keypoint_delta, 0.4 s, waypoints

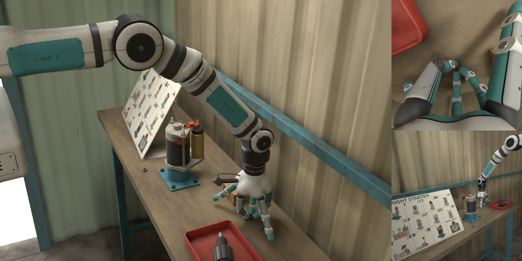R 156 742 930, 0 100 0, 78 0 62, 10, tips 0 -13 147, 110 -36 131, 7 10 147, -8 11 147, -109 -35 133. Camera 757, 0 45 89, 100 0 0

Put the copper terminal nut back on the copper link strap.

R499493500508501506492501494t500512493i491503508m494492494r506491495l509502507
